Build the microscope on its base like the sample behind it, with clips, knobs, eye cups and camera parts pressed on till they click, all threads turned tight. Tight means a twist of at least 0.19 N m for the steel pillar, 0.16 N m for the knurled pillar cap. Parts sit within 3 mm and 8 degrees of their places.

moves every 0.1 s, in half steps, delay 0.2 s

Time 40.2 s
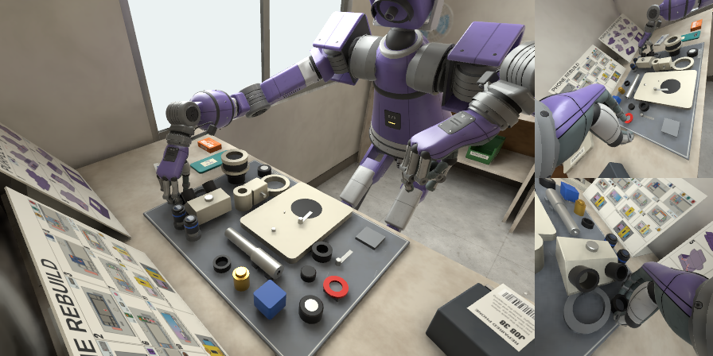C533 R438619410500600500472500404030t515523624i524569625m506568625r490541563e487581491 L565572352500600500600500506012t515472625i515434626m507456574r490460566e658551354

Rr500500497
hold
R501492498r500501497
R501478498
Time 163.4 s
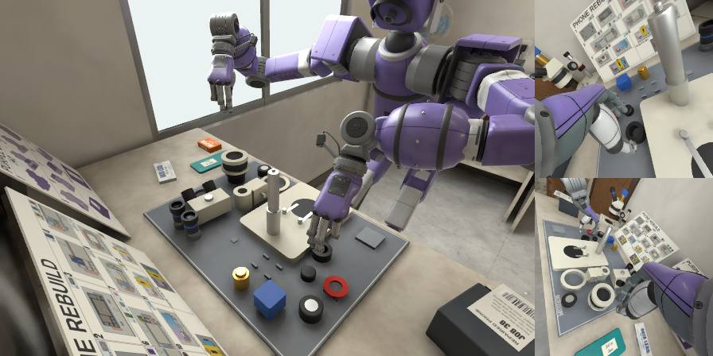C533 R470572452500600500489500401004t515537625i524556625m506557625r490540566e490568530 L527608360500600500553500585057t515489624i524417625m506417625r490460566e607547347

Re505492504 L500506500e497496501
L500518500
L500530500
L500540500
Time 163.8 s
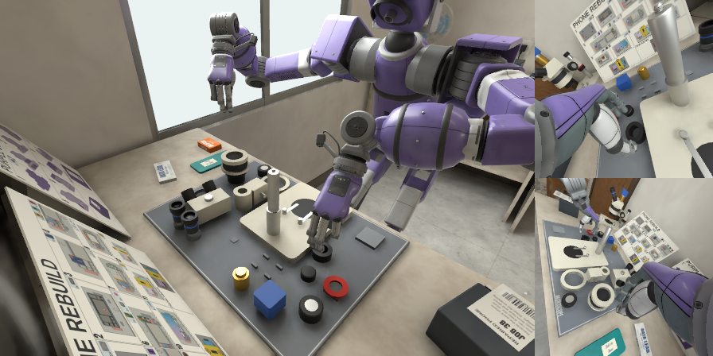C533 R470571452500600500489500401004t515537625i524556625m506557625r490540566e491566531 L527608359500600500553500585057t515489624i524417625m506417625r490460566e607547347

L500536500
L500530500
L500522500
L500510500
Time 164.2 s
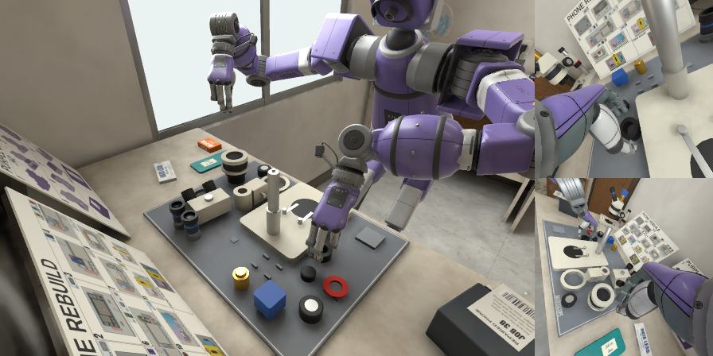C533 R470572452500600500489500401004t515537625i524556625m506557625r490540566e491567531 L527616360500600500553500585057t515489624i524417625m506417625r490460566e607551348

hold
hold
L500500500t500494500i500505500m500505500
hold
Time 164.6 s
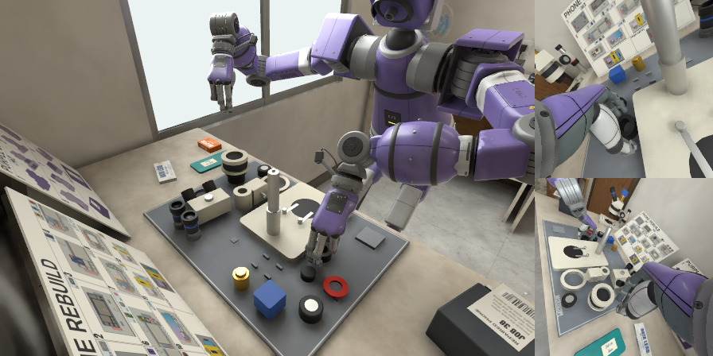C533 R470572452500600500489500401004t515537625i524556625m506557625r490540566e491567531 L527618360500600500553500585057t515489624i524417625m506417625r490460566e607552348

Lt500494500i500505500m500505500
Lt500496500i500505500m500505500
Lt500496500i500505500m500505500
Li500506500m500505500
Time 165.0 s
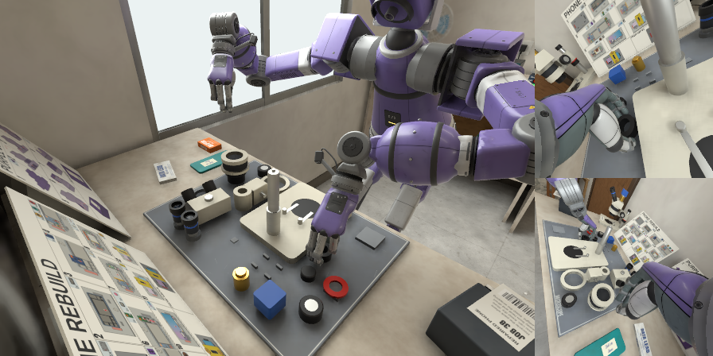C533 R470572452500600500489500401004t515537625i524556625m506557625r490540566e491567531 L527618360500600500553500585045t515483624i524423626m506423625r490460566e607552348

Lt500497500i500506500m500505500
Lt500497500i500506500m500505500
Lt500499500i500501500m501500500
Lt501493499i499503499m500502499r500500499
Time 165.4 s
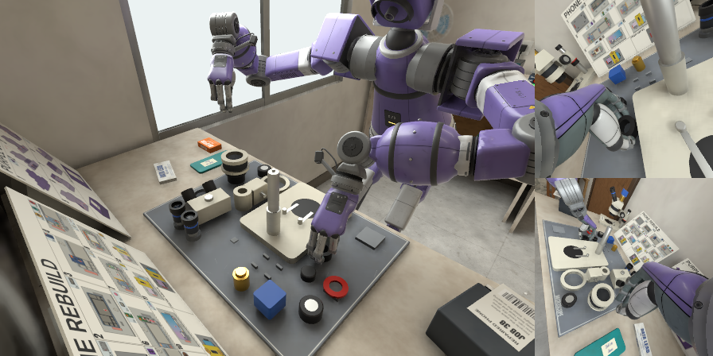C533 R470572452500600500489500401004t515537625i524556625m506557625r490540566e491567531 L527618360500600500553500585037t515481624i524429626m506429625r490460566e607552348

Lt501486497i499505498m500504498r500500497
Lt501484497i499507498m500507498
Li499508498r500500497
Lt501484497i499509498m500508498r500500497
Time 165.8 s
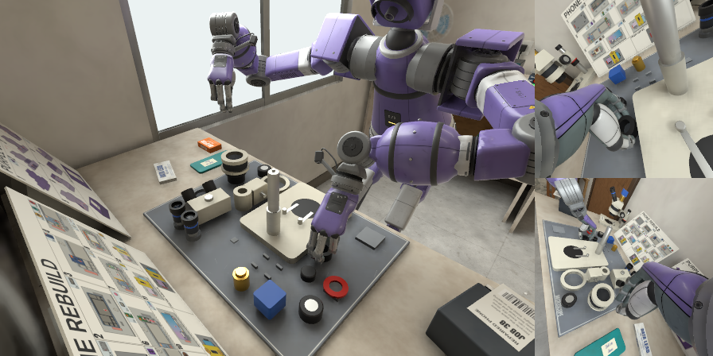C533 R470572452500600500489500401004t515537625i524556625m506557625r490540566e491567531 L527618360500600500553500585035t515479624i524430625m506429625r490460563e607552348

hold
Lr500499497
Lt501483497r500499497
L500492500
L500478500r500499497
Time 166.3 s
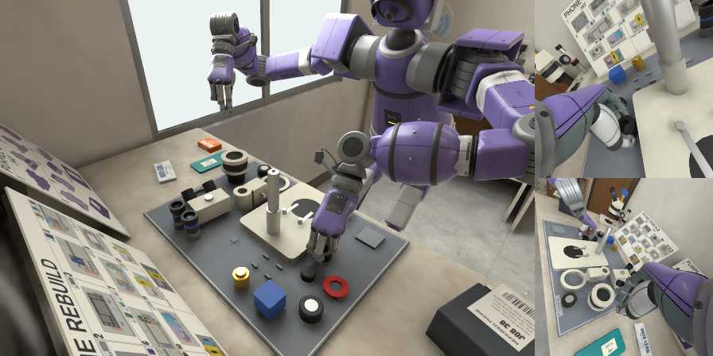C533 R470572452500600500489500401004t515537625i524556625m506557625r490540566e491567531 L527618360500600500553500585035t515479624i524430625m506429625r490459560e607552348

L500460500e501472498
L500444500
L500434500
L500432500
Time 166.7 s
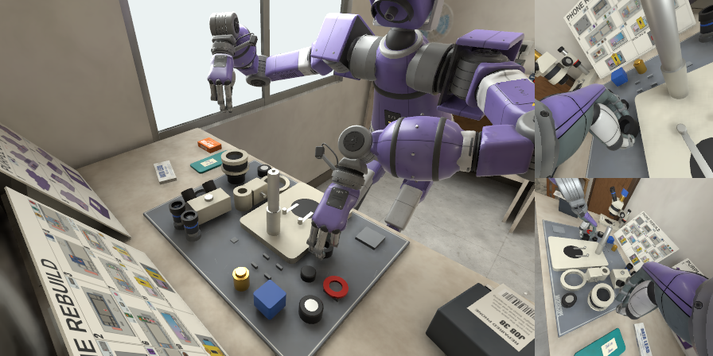C533 R470572452500600500489500401004t515537625i524556625m506557625r490540566e491567531 L527612360500600500553500585035t515479624i524430625m506429625r490458556e607547347

L497432501
L495432502e497460503
L489432506
L481430510
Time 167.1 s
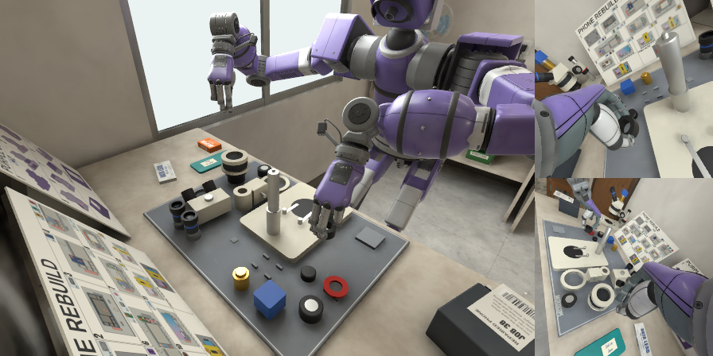C533 R470572452500600500489500401004t515537625i524556625m506557625r490540566e491566531 L527598360500600500553500585035t515479624i524430625m506429625r490458556e608540347

L471428514
L457418522
L445420530e440456526
L437430535e430454535
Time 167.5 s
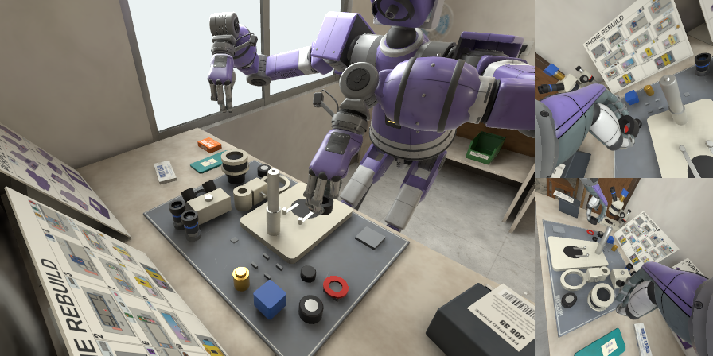C533 R470572452500600500489500401004t515537625i524556625m506557625r490540566e491566531 L522582362500600500553500585035t515479624i524430625m506429625r490458556e601533349

L431450537
L429470539500500500500
L440496532
L461512521
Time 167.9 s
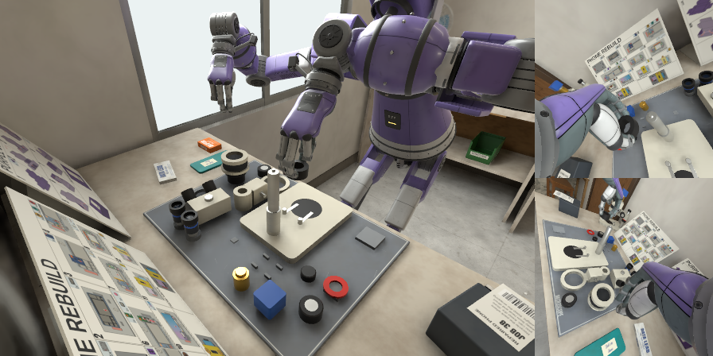C533 R470572452500600501489501401004t515537625i524556625m506557625r490540566e491567531 L508568370500600500553500585035t515479624i524430625m506429625r490458556e586526357

L481516510
L495510502
hold
hold
